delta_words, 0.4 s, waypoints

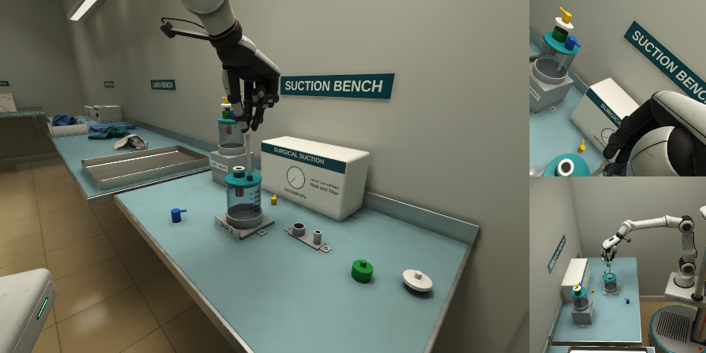R -43 89 619, 4 100 8, 51 -9 85, 4, tips 21 55 177, 34 79 178, 9 79 178, -14 57 94, -30 55 84. Base. Camera 393, 0 35 94, 100 -1 0

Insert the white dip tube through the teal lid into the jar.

R right 1 down 3 close 4t502519494i498488497m500489496r500500497l500501498 B500500500
